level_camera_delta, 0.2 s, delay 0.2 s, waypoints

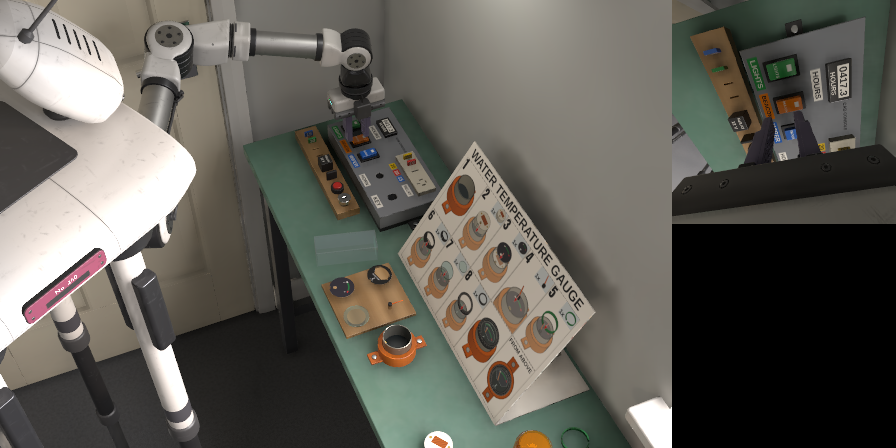R 1 1425 1488, 0 100 -1, 93 0 36, 27. Base. Camera 1514, -2 76 65, 100 3 0

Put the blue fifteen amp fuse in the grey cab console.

R420510550501500500500 B500499500
